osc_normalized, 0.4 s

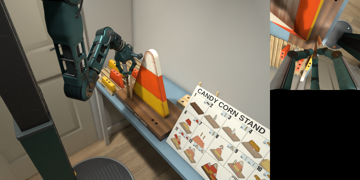R 339 128 197, 8 -5 -100, -100 2 -8, 12, tips 0 -14 151, 13 7 151, -12 7 151. Base. Camera -55 -629 780, 39 67 -63, 86 -51 -2

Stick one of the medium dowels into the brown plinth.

[0.002, 0.000, 0.090, 0.000, 0.000, 0.000, 0.76, 0.000, -0.014, 0.006, 0.011, 0.006, 0.006, -0.014, 0.006, 0.006, 0.000, 0.000, 0.000]
